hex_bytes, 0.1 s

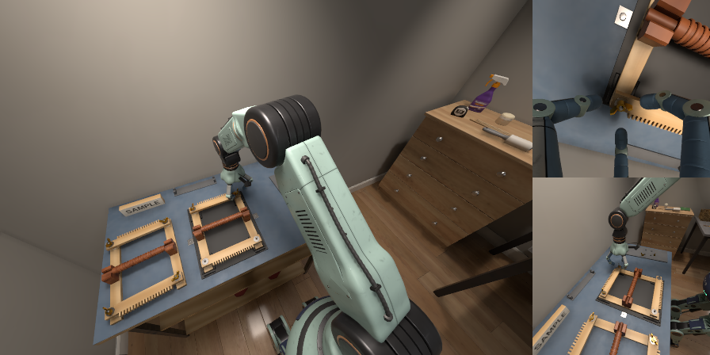R -131 642 503, 0 100 0, -96 0 -28, 55, tips 0 -36 137, 31 18 137, -31 18 137. Base. Camera 710, 0 74 67, 100 0 0

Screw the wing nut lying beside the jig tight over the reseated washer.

8037FD829800803743A708008008007F17F77FB8137F77FB800800800
